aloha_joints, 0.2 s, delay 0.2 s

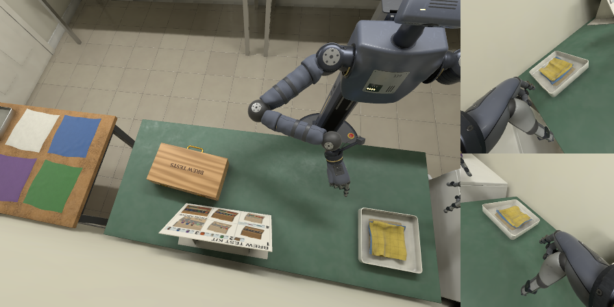R joints 60 51 -69 126 46 -64 59, 486 -99 949, 2 22 -97, 94 32 9, 72, tips 15 -12 123, 15 105 124, 6 43 74, -10 40 66, -22 39 60. L joints 69 83 -79 117 78 -39 25, 494 307 949, 3 -22 -98, -96 28 -9, 72, tips 15 12 123, 15 -106 124, 6 -44 74, -10 -40 66, -22 -39 60. Torso joints 690. Base. Camera 782 -423 1960, -33 -15 -93, -16 98 -10
[1.208, 1.444, -1.387, 2.042, 1.353, -0.676, 0.428, 0.75, 0.015, 0.012, 0.123, 0.015, -0.106, 0.124, 0.006, -0.044, 0.074, -0.010, -0.040, 0.066, -0.022, -0.039, 0.060, 1.050, 0.899, -1.197, 2.201, 0.798, -1.119, 1.033, 0.75, 0.015, -0.012, 0.123, 0.015, 0.105, 0.124, 0.006, 0.043, 0.074, -0.010, 0.040, 0.066, -0.022, 0.039, 0.060, 0.690, 0.000, 0.000, 0.000]

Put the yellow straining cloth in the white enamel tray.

[1.209, 1.526, -1.362, 2.248, 1.107, -0.731, 0.712, 0.74, 0.015, 0.012, 0.123, 0.015, -0.105, 0.124, 0.006, -0.043, 0.073, -0.010, -0.041, 0.066, -0.021, -0.039, 0.059, 1.055, 0.914, -1.185, 2.366, 0.699, -1.269, 1.156, 0.74, 0.015, -0.012, 0.123, 0.015, 0.105, 0.124, 0.006, 0.044, 0.073, -0.010, 0.040, 0.066, -0.021, 0.039, 0.059, 0.689, 0.000, 0.000, 0.000]
